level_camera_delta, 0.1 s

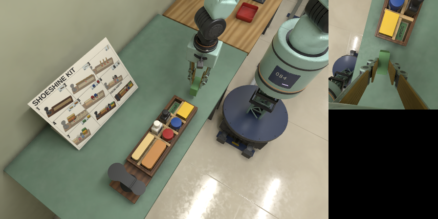R 153 876 633, 0 100 0, -92 0 40, 33. Camera 1814, 0 88 48, 100 0 0

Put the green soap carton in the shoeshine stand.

R469469474500507499489
